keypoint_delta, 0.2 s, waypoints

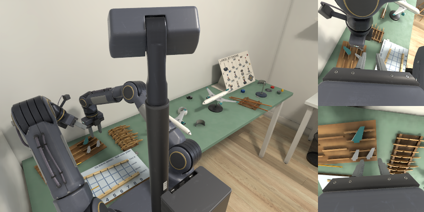R -374 745 901, 1 100 0, 68 0 74, 41. L -398 619 804, 47 79 40, 77 -15 -62, 29. Base. Camera 848, -1 53 85, 100 1 0

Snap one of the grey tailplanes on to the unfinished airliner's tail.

R498541499499500500500500499 L500500500 B500500500
